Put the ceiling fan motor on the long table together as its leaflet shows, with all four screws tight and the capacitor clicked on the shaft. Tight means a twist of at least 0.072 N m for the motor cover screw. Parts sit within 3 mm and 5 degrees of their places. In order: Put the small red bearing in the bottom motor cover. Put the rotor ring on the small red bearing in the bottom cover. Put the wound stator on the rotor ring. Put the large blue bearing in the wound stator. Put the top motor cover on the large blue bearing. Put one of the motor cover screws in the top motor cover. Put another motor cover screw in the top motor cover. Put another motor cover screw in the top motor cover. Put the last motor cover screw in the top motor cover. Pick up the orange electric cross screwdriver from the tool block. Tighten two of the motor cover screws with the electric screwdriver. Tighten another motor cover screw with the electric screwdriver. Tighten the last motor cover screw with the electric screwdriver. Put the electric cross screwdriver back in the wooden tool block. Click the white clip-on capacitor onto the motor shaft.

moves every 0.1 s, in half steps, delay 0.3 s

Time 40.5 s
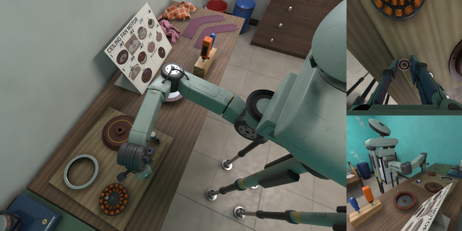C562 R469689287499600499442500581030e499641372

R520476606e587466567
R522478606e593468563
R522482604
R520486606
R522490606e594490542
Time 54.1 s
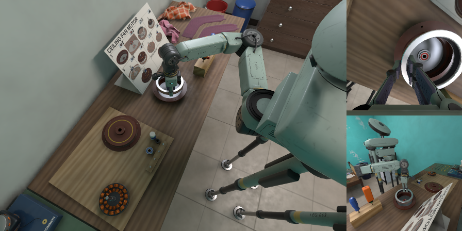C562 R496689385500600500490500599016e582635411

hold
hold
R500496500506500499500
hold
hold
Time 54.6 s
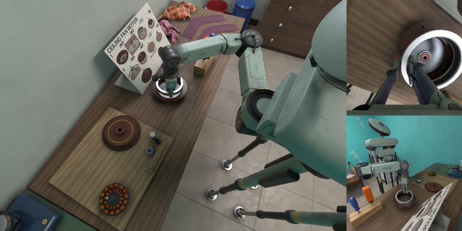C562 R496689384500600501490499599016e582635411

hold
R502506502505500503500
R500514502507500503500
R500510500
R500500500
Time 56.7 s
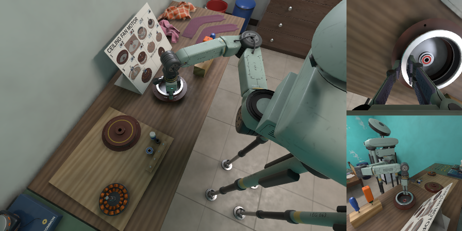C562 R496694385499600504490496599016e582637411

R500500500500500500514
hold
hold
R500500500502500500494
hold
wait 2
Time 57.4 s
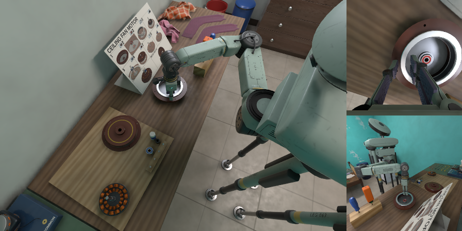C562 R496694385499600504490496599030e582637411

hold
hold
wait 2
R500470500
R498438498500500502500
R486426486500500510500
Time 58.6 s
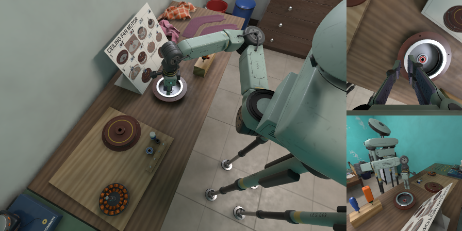C562 R489678378486599504491494599017e580631410

R419486423502500536500e443510501
R419486421502500536500e437510498
R423486419500500536500e434510494
R426486414500500536500
R436486411502500536500
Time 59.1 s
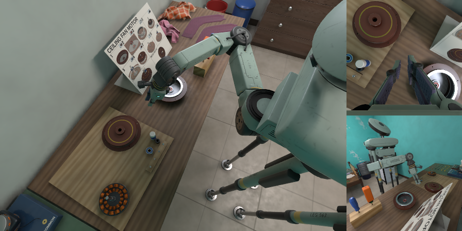C562 R468674358457590506494491599017e565632410

R443486408501500534500
R450486400500500528500
R460486397499498518500
R469486393498498510500
R478486394495498507500
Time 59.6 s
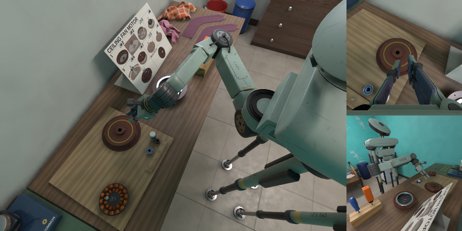C562 R452671337434575506497489599017e548632407

R487486391495496505500
R496486393494496503500
R505486390494496503500
R509488391494496503500
R511488391494496503500
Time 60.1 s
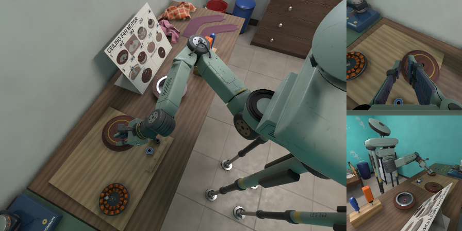C562 R446667305428570502495492600017e518628390

R513488389494496503500
R514488393494496503500
R512488393494496501500
R508494406494496501500
R502502421
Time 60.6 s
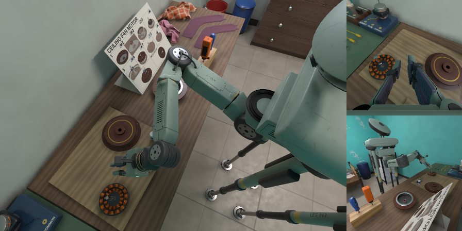C562 R449663276426568496492497600017e500624368

R491514453
R483522482498498502500
R486520498
R494510501498500500500
hold
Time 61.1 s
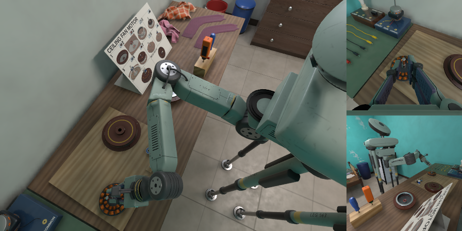C562 R448665259426567493490499600017e492624354

hold
hold
R488514498500500500519
R477526497
R473534496500498500500
R475534498
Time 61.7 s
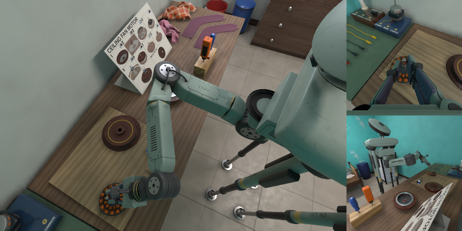C562 R448667259426567493490500600017e492625354

R477532497
R477532497
R477530497
R482526499
R490514500
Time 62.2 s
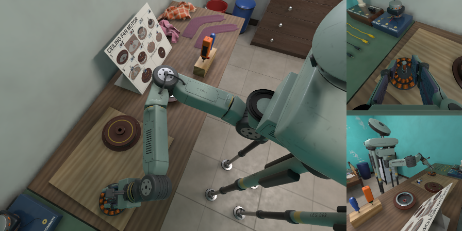C562 R441675259426567492490500599036e491630354

hold
hold
R500500500500500500464
hold
hold
hold
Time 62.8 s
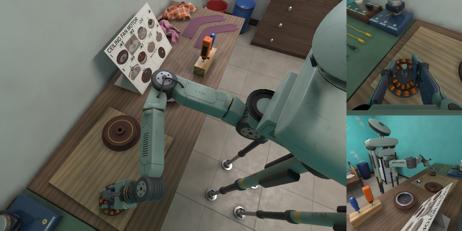C562 R438680258426567492490500599036e490633353

hold
hold
hold
hold
hold
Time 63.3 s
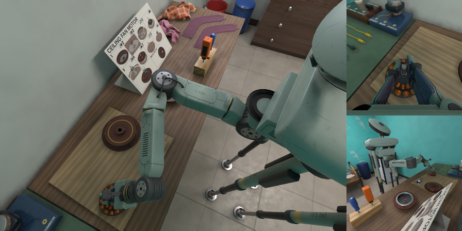C562 R437680258426567492490500599011e490633353

hold
R502468500
R501438506498502498500
R498424537
R499440575500504502500e537466567
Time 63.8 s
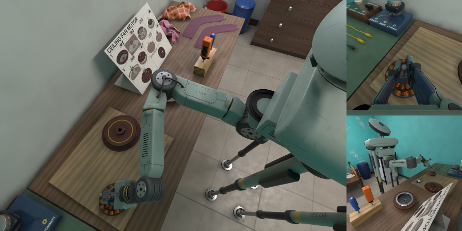C562 R438679258427568493490499599010e490632353

R496464604500506502500
R499470609500506502500
R499476611500506502500
R500482615500506502500
R499486611500506502500
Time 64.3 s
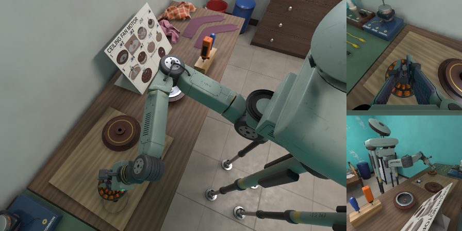C562 R437668277427568495493500600011e500627369

R499486613500506502500
R503486609500506500500
R509486612500506500500
R515486609502506502500e586508561
R521486612502506502500e594506556
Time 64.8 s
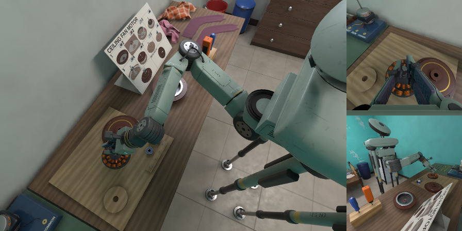C562 R436666308426567499498500600010e519630391

R529486609500506500500e599508551
R536486602e599508541
R544488602500504500500e607512538
R550488602500506500500e610512532
R555488597500506500500e611514523
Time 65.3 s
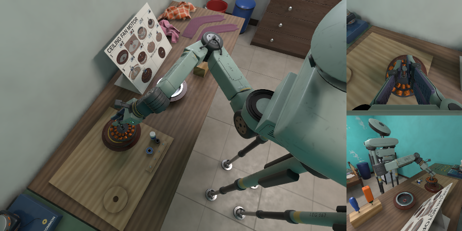C562 R441665334426567502502500600010e538632403

R561486594500506500500e616514516
R566488589502506500500e619514510
R572486586502506500500e617516500
R575488581500506500500e616516490
R579488581500506500500e621520483
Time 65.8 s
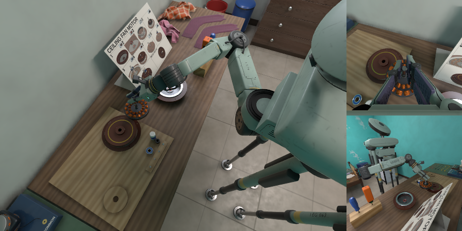C562 R455664360426567505507500600010e568637411

R579488579500506500500e616522476
R581488579500506500500e610520467
R581488579500504500500
R578490575500504500500
R570494570500506500500
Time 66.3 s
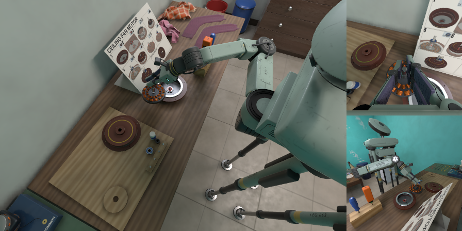C562 R475662383427567510512499599010e599643408

R560502558
R535516533
R511524508
R499516496
R501504496
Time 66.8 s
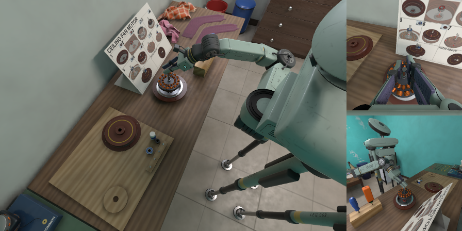C562 R493664401427567512516499599010e623652397

R504496499500502500500
hold
hold
R499508496
hold
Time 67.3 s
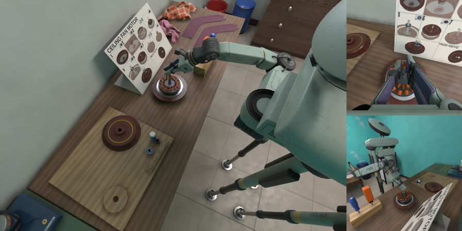C562 R493666401427567513516499599000e624653396

hold
R500502500
R500500500500500500540
R500500500500500500540
R500498500500500500540
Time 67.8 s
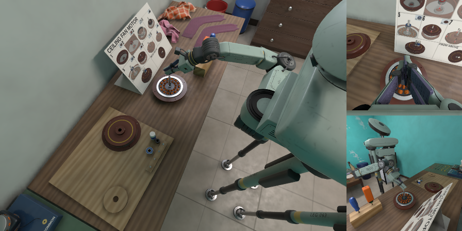C562 R493667401427567513517499599000e624654396

R500500500500500500540
R500500500500500500536
hold
hold
hold
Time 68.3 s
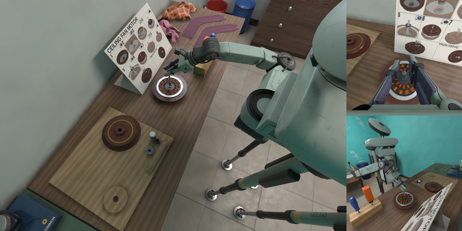C562 R493667401427567513517499599030e624654396

hold
hold
R500522500500500500482
R502542500
R502548502
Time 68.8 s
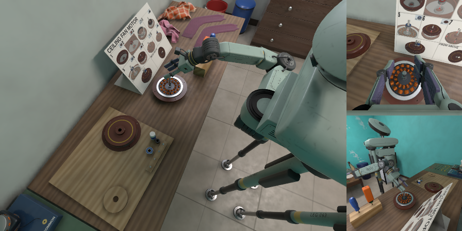C562 R493667401427567513517499599048e624654396

R502544502
R500538500498500500500
R500532500
R500518500
hold
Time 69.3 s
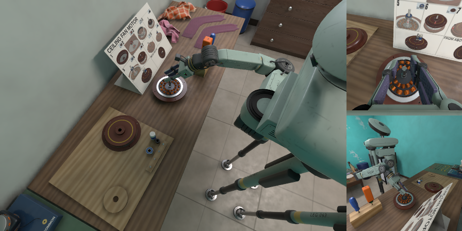C562 R493679401427567512516500599030e625661394

hold
hold
R500500500500500500470
hold
hold
hold
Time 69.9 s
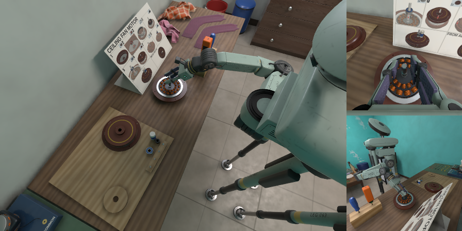C562 R493681401427567512517500599030e625663394

hold
hold
hold
hold
hold
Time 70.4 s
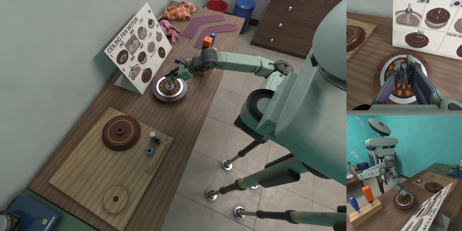C562 R493681401427567513517500599011e625663394

hold
R502492500
R502484500
R502486500
R502490498
R502500498
R502506498
